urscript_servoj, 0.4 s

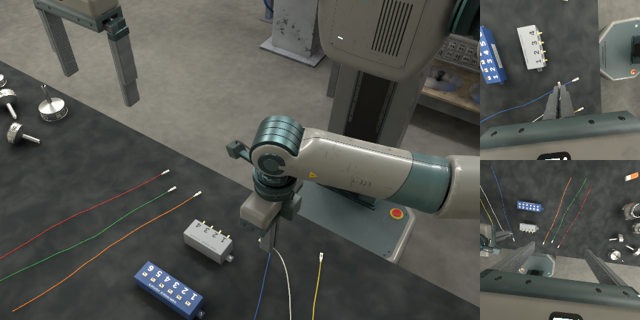R joints 107 33 -77 74 -82 115 -136, 672 -264 1147, 0 0 -100, 0 -100 0, 128. L joints 85 19 -85 92 85 -93 -18, 621 38 866, 0 0 -100, -100 2 0, 5. Torso joints 628. Camera 1011 233 1566, -56 -38 -74, -55 83 0
servoj([1.8697, 0.5837, -1.3417, 1.2878, -1.4273, 2.0122, -2.3761]) # right
rq_move(0) # right
servoj([1.4837, 0.3361, -1.4825, 1.6103, 1.4828, -1.6311, -0.3187]) # left
rq_move(246) # left
set_torso([0.628])

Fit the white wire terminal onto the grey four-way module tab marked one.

servoj([1.4692, 0.2606, -1.4603, 1.5916, 1.4680, -1.6586, 0.2671]) # left
rq_move(255) # left
